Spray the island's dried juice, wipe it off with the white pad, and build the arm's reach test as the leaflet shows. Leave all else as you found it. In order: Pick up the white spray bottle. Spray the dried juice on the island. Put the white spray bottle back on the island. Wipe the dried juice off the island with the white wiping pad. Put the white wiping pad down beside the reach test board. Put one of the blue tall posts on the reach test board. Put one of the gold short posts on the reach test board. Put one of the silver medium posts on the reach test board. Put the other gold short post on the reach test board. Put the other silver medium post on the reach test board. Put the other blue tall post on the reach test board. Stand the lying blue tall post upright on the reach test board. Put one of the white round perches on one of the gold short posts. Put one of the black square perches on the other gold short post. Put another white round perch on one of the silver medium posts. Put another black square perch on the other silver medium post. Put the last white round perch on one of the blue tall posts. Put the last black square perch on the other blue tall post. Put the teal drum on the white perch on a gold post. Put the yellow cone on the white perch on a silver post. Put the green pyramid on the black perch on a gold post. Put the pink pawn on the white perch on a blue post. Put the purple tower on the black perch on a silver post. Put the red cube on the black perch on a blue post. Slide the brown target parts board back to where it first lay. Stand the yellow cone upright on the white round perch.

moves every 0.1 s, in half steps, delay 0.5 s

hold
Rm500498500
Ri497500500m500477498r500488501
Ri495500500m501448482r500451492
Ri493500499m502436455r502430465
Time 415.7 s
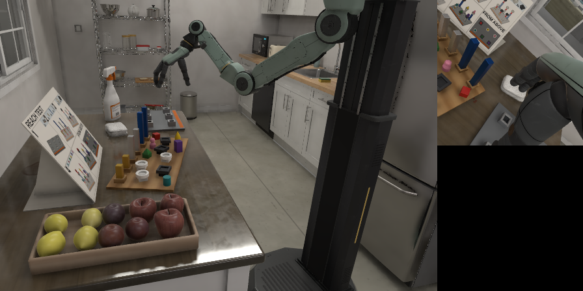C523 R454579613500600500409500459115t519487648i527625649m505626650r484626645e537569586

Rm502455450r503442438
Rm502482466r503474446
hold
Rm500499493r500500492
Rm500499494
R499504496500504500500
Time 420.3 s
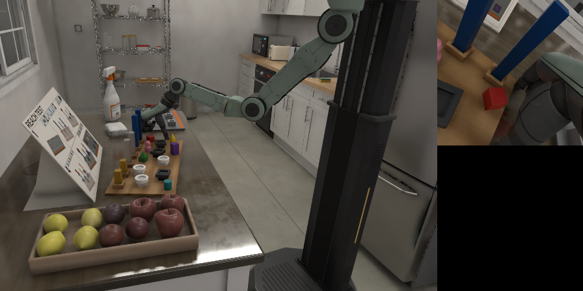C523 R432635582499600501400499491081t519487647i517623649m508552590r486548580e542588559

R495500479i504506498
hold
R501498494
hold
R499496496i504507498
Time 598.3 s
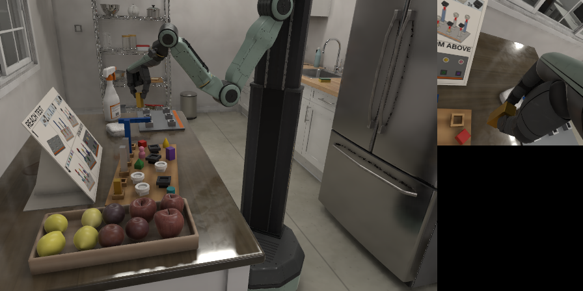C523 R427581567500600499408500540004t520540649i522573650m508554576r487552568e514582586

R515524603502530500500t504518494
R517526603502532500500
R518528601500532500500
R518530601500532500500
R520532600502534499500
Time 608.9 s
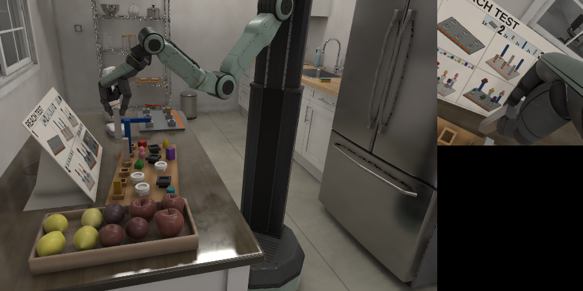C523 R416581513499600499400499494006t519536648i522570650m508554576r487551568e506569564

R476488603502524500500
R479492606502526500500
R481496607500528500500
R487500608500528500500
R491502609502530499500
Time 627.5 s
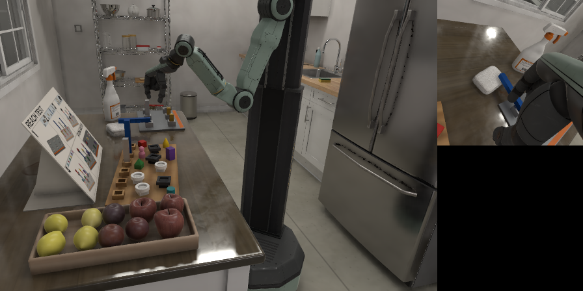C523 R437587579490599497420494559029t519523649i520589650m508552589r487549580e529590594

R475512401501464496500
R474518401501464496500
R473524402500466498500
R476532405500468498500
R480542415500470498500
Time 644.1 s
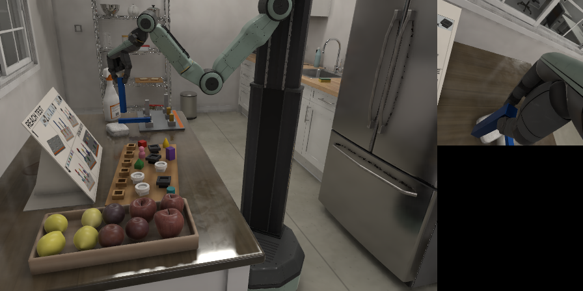C523 R403570585500600499405500530005t519538648i522571650m508554576r486551567e496571593

R500506605502534500500
R502510606502536500500
R506514607502536500500
R510516606502536500500
R513520604502536500500
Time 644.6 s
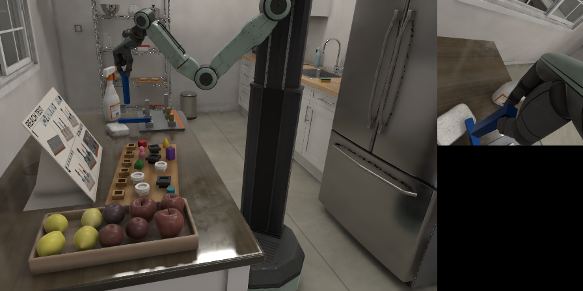C523 R400569615501600499419501559005t519538648i522571650m508554576r486551567e491569603

R515524603502536500500
R520530600502536500500
R523536597502536500500
R525542589502532500500
R524548576502528500500
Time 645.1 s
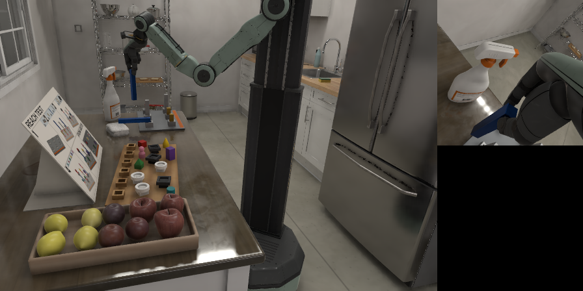C523 R401573646500600499444501583005t519538648i522571650m508554576r486551567e490568614

R517550548502518499500
R508542518502508500500
R502524500
R500506498
hold
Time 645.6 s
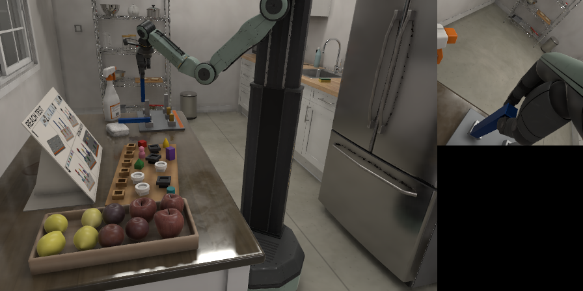C523 R407584673500600499474501597005t519538648i522571650m508554576r486551567e492568625

hold
R500502500t504517495
R500504498502498499500
R499504496
R499506496504498499500
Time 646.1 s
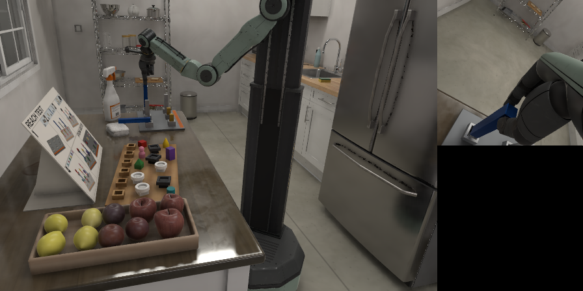C523 R409591677500600500480500598005t519538648i522571650m508554576r486551567e495570626

R500512498
R500520500
R500524500
R502524500
R502522500
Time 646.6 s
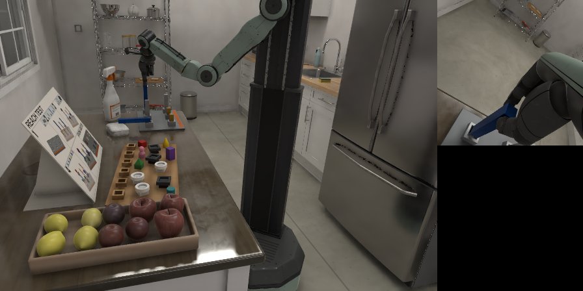C523 R409592677500600502479499598005t521538648i522571650m508554576r486551567e495570626

R500518500
R500512498
hold
hold
hold
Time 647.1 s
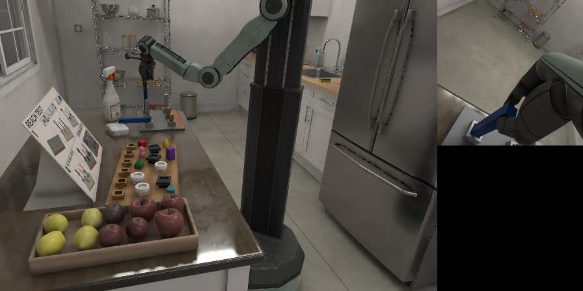C523 R409599677501600503479498598005t521538648i522571650m508554576r486551567e497572625

R500500500t501509498i501492498
Rt501500500i500499500
Rt500499500i500501500
hold
Rt500499500i500501500
R500496500
R500474498t500495500i499505500m500500501r500500501
R500450498t500492500i499510499m500500502r500498506
R500434492t499489500i498513499m500499508r500497508
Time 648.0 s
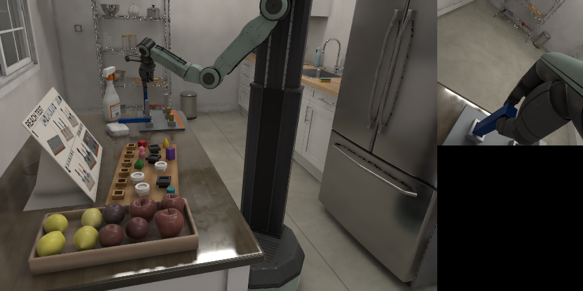C523 R409601677501600503479497598008t520536648i522573650m508554576r486551567e497572625

R497430479t500490500i499512500m500499506r500497508
R492446449498500501500t499494500m499500507r500499506
R487466420497500503500t500498500m499500507r500500504
R481488402499500506500
R479506396499500506500m500500503
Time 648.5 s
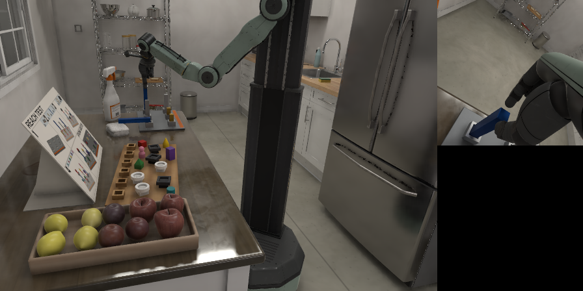C523 R409593676500600503479497598018t520529648i521580650m508554578r486550571e496571625

R476522397497500505500r500500501
R475534403496500507500
R474544407496500509500
R473552411495500511500
R472560415495498511500
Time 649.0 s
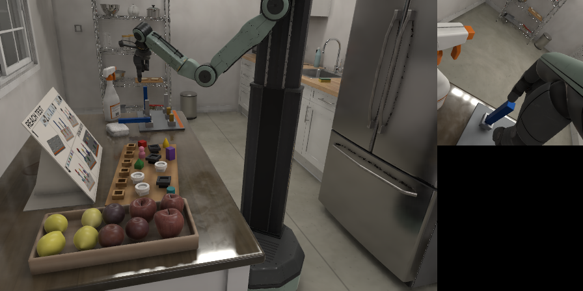C523 R405583657496600502479498598030t520522648i520590650m508552589r486548579e492569618

R473566421495498511500
R475576434495500511500
R480584448496500509500
R489574468
R495556488499500504500
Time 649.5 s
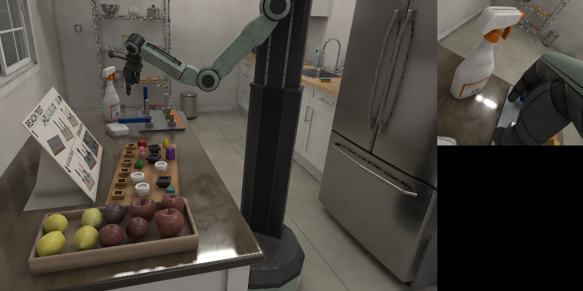C523 R397595630488599498479499598030t520522648i520590650m508552589r486548580e494571606

R498530500
hold
hold
R503510503500496500500t500501500i500498500
R505520503500494500500t500505500i500495500
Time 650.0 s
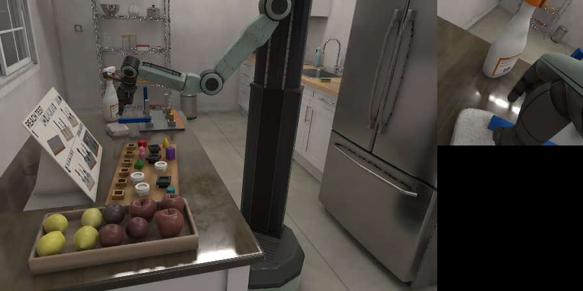C523 R391615616482598496479500598030t520522648i520590650m508552589r486548580e497573599

R505524503
R504524501500498502500t500504500i500495500
R502524500t500503500i500495500
R500522500t500503500i500495500
R500512500t500503500i500495500
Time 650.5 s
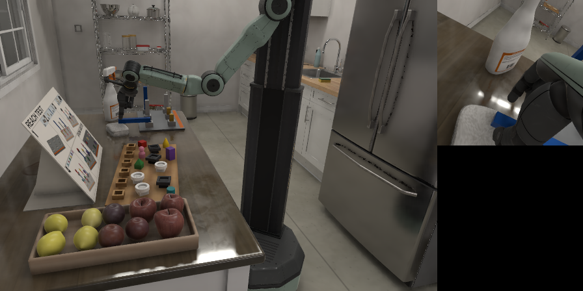C523 R392619616481598496477500597029t520523648i520589650m508552589r486548580e498574600

Rt499504500i500495500
Ri500495500
Rt500504500i501494500
R501500502t500504500i500494500
Rt500504500i500494500
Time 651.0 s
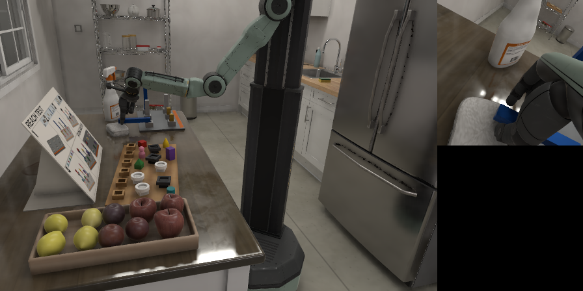C523 R392626616480598495476500597019t520529649i520581650m508552589r486548580e500576600

R500500500t500499500i501494500
Ri501494500
Rt501507499i501494498r500500499
Rt502516497i502490496m500500496r500500496
Rt502521494i502485493
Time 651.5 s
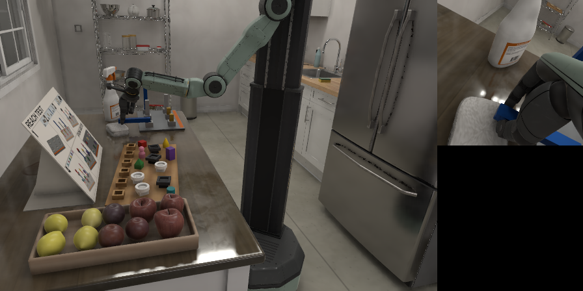C523 R392626617480598495476500597009t519534649i521573650m508553589r486548580e500576600

Ri503484494m500500496r500500496
R500496500t501517495i503483494m500500496r500500497
R502480500t501515496i503484495m500500496r500500497
R502462500t501514496i502485495m500500496r500501497
R506454501i502486495m500500496r500501497
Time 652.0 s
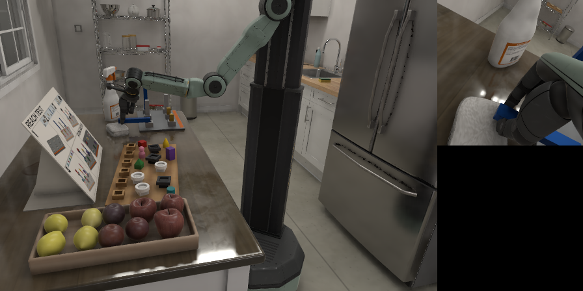C523 R392626616480598495476500597006t520536649i522570650m508553587r486548577e500576600

R510450502t501513497r500501497
R511452505i502487496m500500497r500501497
R513452505m500501497r500501497
R517454504t502513497r500501498
R519454505r500502499
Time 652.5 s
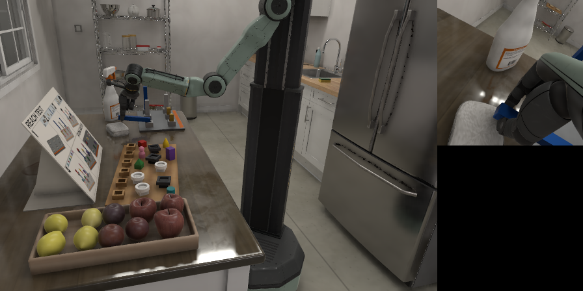C523 R393620616480598495476500597006t520536648i522570650m508553581r486549572e500576600

R522454503i502488496
R524456504i501488496
R526458504
R525458506
R527460507
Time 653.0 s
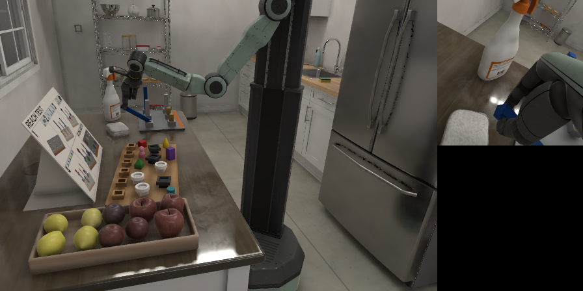C523 R397607618480598495476500597007t519536649i522570650m508554576r486551568e501577601

R531462508
R533464508
R533464508
R531464508
R527470507500500498500
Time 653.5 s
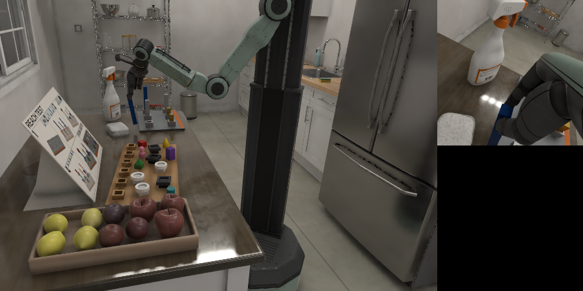C523 R403595619480598495476500597007t520536649i521570650m508554576r486552568e503578601

R517484504
hold
hold
hold
R500480502500492500500
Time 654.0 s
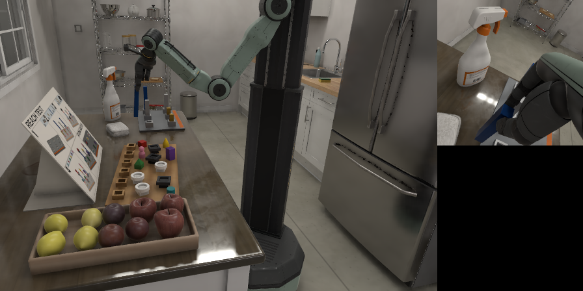C523 R412585621480598495476500597007t520536649i521570650m508554576r486552568e505580602

R501464502500484500500
R505460505500476500500
R506464508502468500500
R504468507502464500500
R505474505500462500500
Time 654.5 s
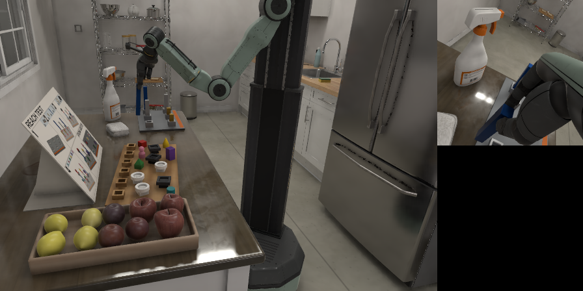C523 R414584622481598495475500597007t520536649i521570650m508554576r486552568e506580602

R505478503500462500500
R507482506502464500500
R507488504502464500500
R506490501500462500500
R505492503500462500500
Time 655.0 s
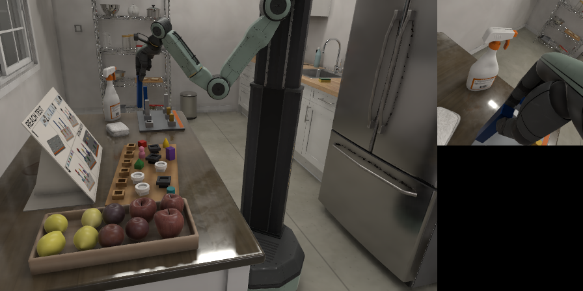C523 R415574623483598491449499586007t520536649i521570650m508554576r486552568e505580605

R505496503502464500500
R505500503502464500500
R508504502500464500500
R508508502500464500500
R506510501500462500500
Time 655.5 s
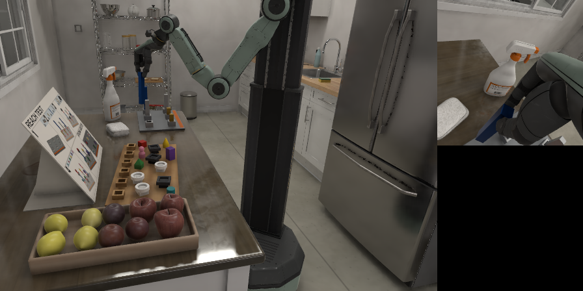C523 R416571624487598487421498561007t520536649i521570650m508554576r486552568e506580611

R506516501500462500500
R507520504500464500500
R508526502500464500500
R508534500500464500500
R509544498500464500500
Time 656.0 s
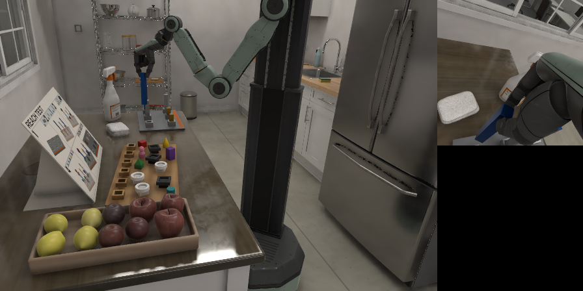C523 R418572624493599485405497530007t520536649i521570650m508554576r486552568e508581617

R509550498502466500500
R506552500502476500500
R502548499500488500500
R502528499
R502508499
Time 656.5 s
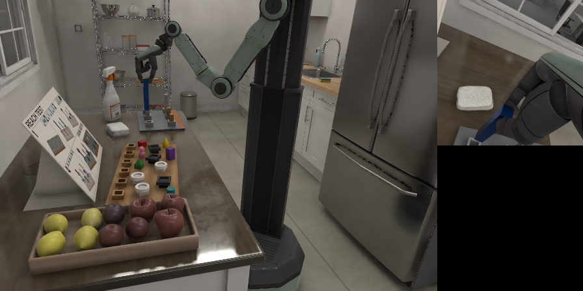C523 R420580624498599484400497494007t520536649i521570650m508554576r486552568e511582621

hold
hold
R500502500502500500500
R500506500504500501500
R500514500
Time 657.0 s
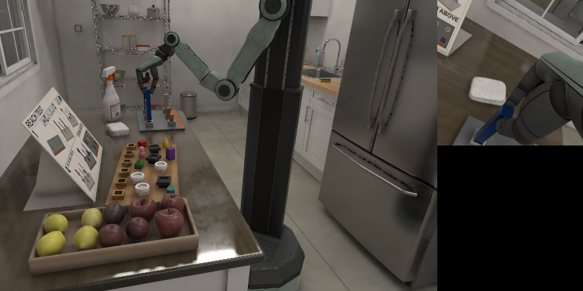C523 R422591624501599485402498478007t520536649i521570650m508554576r486552568e516585622

R502520500
R502522500
R500524500
R500524498
R500520498
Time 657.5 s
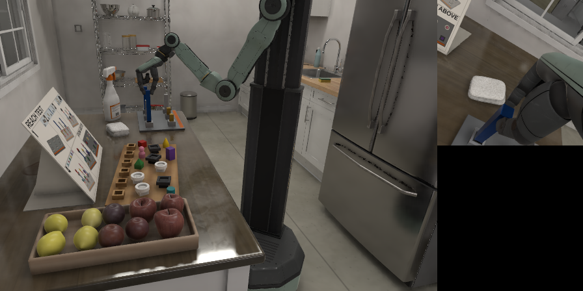C523 R421592624500599487402497479007t520536649i521570650m508554576r486552568e517585621

R500510498
hold
hold
R500500500t500512497i502489497
Rt500506499i501498500m500499504
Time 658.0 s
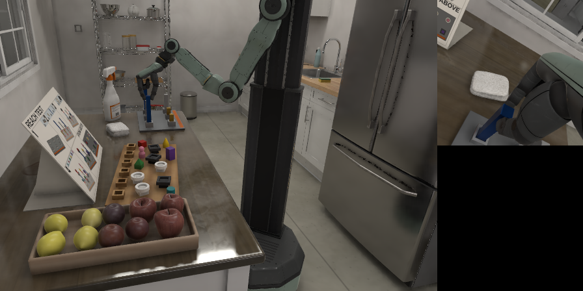C523 R422599624500599487402498479007t520536649i521570650m508554576r486552568e520587620

Rt500492502i501515503m499495523r500499501
Rt500471503i502537502m498518558r500498505
Rt499455499i505541500m499557566r500497508
Rt500463497i506535497m501573545r500500508
Rt500479496i507521496m502545514r500499507
Rt501491498m502522500
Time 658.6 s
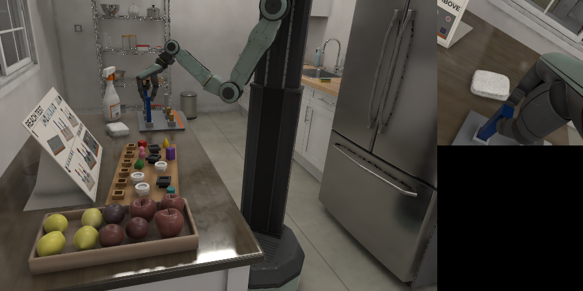C523 R422600624500599487402497479007t520536649i522571651m508554577r486552568e521587620

Rt500496499m501510499
hold
Rm500503500
R501496502t500502501i500498501m500498500
R501476502t500505501i500495501m500494500
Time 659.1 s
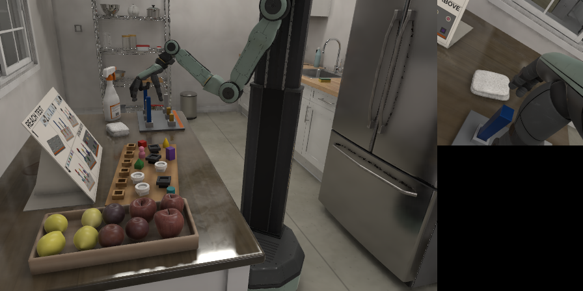C523 R422600624500599487402497479109t519491649i528621650m508616651r486550577e521587620

R500454498t500508501i500492500m500491500
R502438492500496500500t500510501i500491500m500490500
R507432481500492500500t500510501i500491500m500489500
R514438454501484502500i500490500m500489500
R523452425501474502500t500504499i500490500m500489500
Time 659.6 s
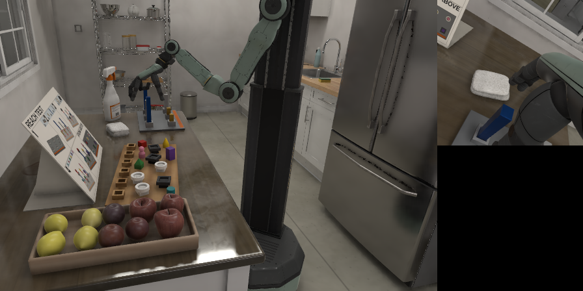C523 R422600624500599487402497479115t519487648i531624650m508625650r486549579e521587620

R529466408502468500500t500503498i500497500m500495500
R531480401501466502500t500506499i500497500m500496500
R532494399501464502500t500501500i500500499m500499500
R532502399500464500500t500501501i500496500m500496500r500500499
R529506400500466502500t500501500i500499500m500499500r500499500
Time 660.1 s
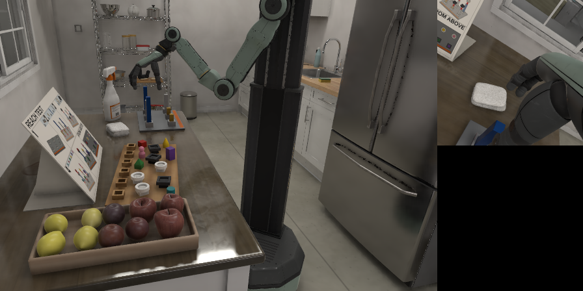C523 R423584619500599488404496472088t520502651i531609650m508609650r486549580e514584621

R529514400501468502500i500498500
R532520399500466502500m500501500r500500501
R529522400500466502500t500503500
R529526402501468502500t500502500i500499500m500499500
R529530402501470502500t500506500i500497500m500497499r500500497
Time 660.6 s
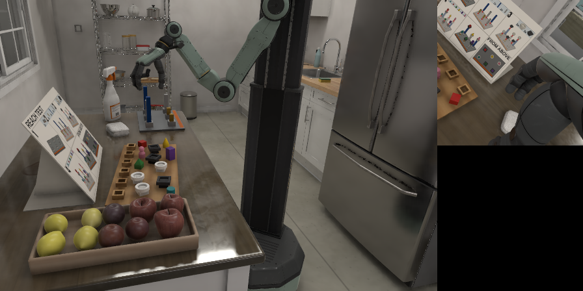C523 R432579592501600490418495443078t520505649i531603650m508602650r486549579e513584612

R529536402500470502500t500501500i500501500m500501500r500500499
R528540404500470502500t500501500r500500501
R526542405500472502500i500502500
R525544407500472502500r500500501
R525550409499472504500
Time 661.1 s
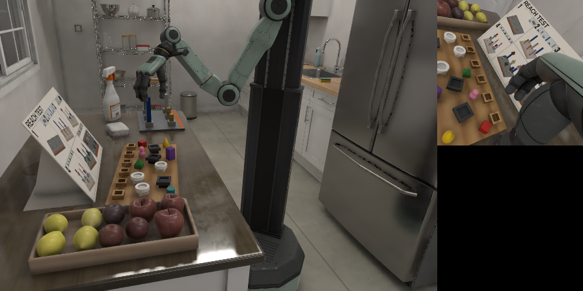C523 R440584564501600493440495420073t520509649i531601650m508601650r486548580e517586602

R524554413499474504500
R523558415500476502500
R521562419500476502500
R519570426500478502500
R516574436500482502500
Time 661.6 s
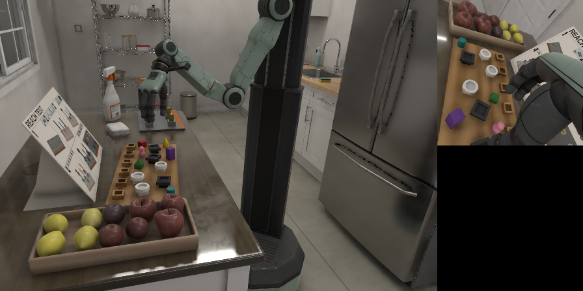C523 R447595537501600495466496406072t520511649i531602650m508602650r486548580e520587593

R510566461499490504500
R504552484497496503500
R500528498
hold
R500502500500500500500
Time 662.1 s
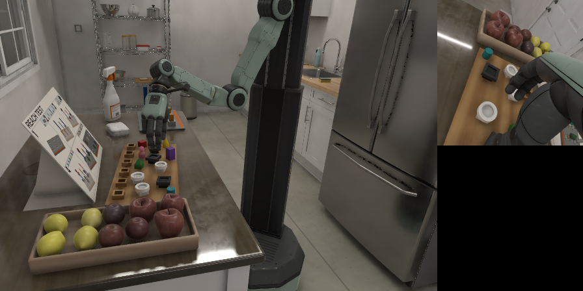C523 R453612514501600497489497401072t520511649i531602650m508602650r486548580e521586586

hold
R500502500t500501500i500498500m500498500
R500512498t500504500i500495500m500495500
R500524498i500495500m500495500
R500530498t500504500i500495500m500495500
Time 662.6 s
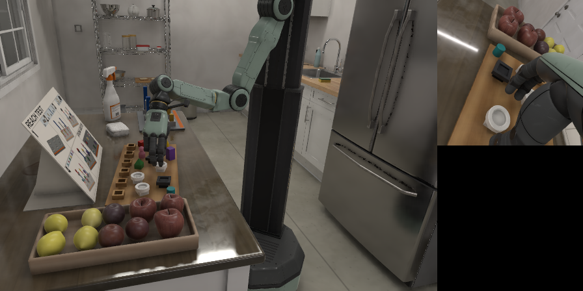C523 R454623509500600496494496400072t520511649i531602650m508602650r486548580e523586585

R500528498t500504500i500495500m500495500
R500516500i500495500m500495500
Rt499503500i500495500m500495500
Rt499504500i500495500m500495500
Rt500504500i500495500m500495500
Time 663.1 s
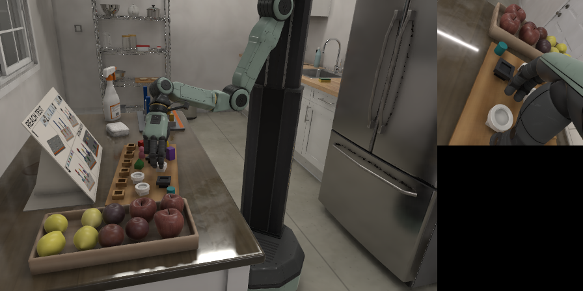C523 R454626508500600496495496400065t520514649i531598650m508598650r486548580e523586585

Rt500504500i500496500m500495500
Rt500505500i500496500m500495500
Rt500505500i500496500m500495500
Rt500505500i500496500m500495500
Rt500506500i500496500m500495500
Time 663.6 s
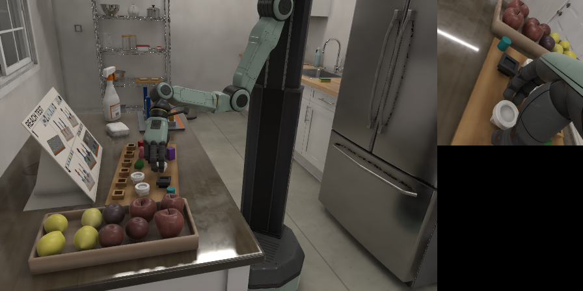C523 R454630508500600496495496400052t519519649i530590650m508590650r486548580e524587585

Rt500502500i501500500m500499500
Rt500508498i500498499m500497498r500500498
Rt501515496i499494498m500494497r500500496
Rt501519495i499491498m499491497
Rr500500496
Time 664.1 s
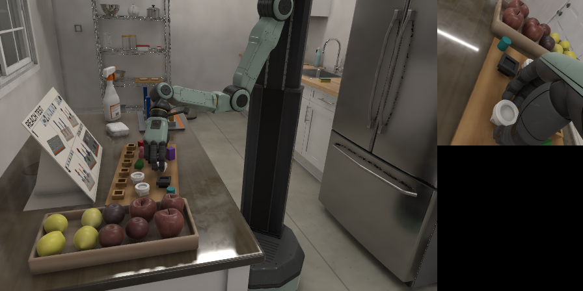C523 R454630508500600496495496400039t520525649i531584650m508583650r486548580e524587585

R500496502r500500497
R499478504500502500500m500491497r500500497
R499456512500504500500t501517497r500501497
R497440538500510500500
R494434565500518500500r500501497
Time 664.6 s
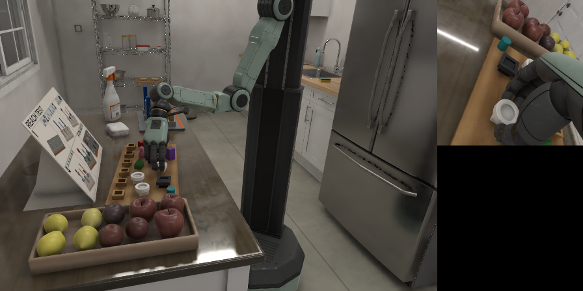C523 R454630508500600496495496400036t520528648i531583650m508582650r486548576e524587585

R494438583500522498500
R493446591500526498500t501517496r500501497
R493454595500528498500
R492462597502528499500
R494466599502528499500r500501499
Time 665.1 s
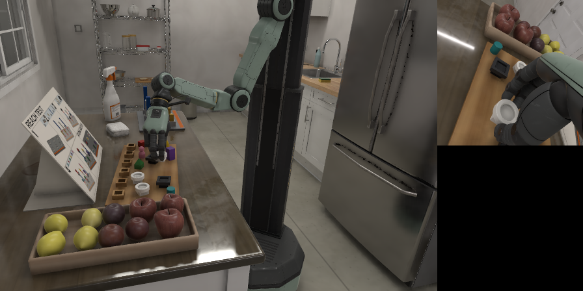C523 R454619514499600496489496401035t520528649i531583650m508582650r486549571e524587587

R495468602502528499500
R495474602502528499500
R493476603502530499500
R494480604502530499500
R494482606502530500500
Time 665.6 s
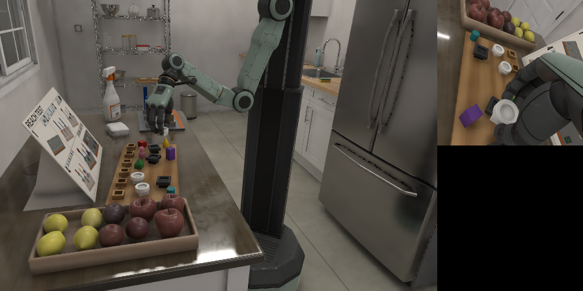C523 R452606540498600496464495407035t520528649i531583650m508582650r486551568e530591596

R494486606502532500500
R495490608502532499500
R495494608502532499500
R496498606502532499500
R496502606502532499500
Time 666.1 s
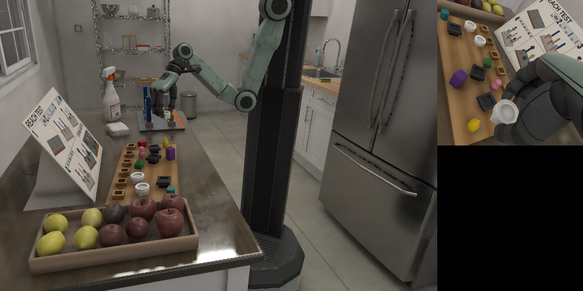C523 R451599569497600496439495421035t520528649i531583650m508582650r486551567e535593604

R496508606502532500500
R498516607502532500500
R499524603502532499500
R497538592502528499500
R499550578502524500500
